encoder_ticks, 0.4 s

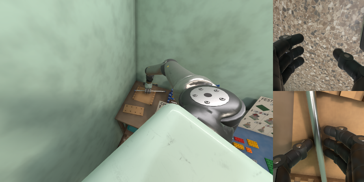R joints 67 46 -123 41 -41 23 -33, 509 -569 801, 0 1 -100, -69 73 1, 17, tips 0 -19 145, 23 17 146, 0 16 146, -23 16 147. L joints -7 12 -123 26 -12 -21 -108, -193 315 524, -32 25 -91, 50 -77 -39, 50, tips 0 34 145, 23 -33 147, 0 -33 147, -23 -33 147. Torso joints 895. Base. Head -41 52. Camera 109 -52 1615, 47 -41 -78, -66 -75 0
2806,2576,645,2519,1585,2308,1673,17,0,-19,145,23,17,146,0,16,146,-23,16,147,1964,2185,650,2341,1909,1805,819,50,0,34,145,23,-33,147,0,-33,147,-23,-33,147,895,0,0,2048,1577,2635

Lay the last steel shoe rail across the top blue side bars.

2811,2581,645,2527,1582,2306,1671,21,0,-20,145,23,19,147,0,18,146,-23,18,147,1963,2185,650,2340,1909,1805,819,50,0,35,145,23,-33,147,0,-33,147,-23,-33,147,895,0,0,2048,1578,2635
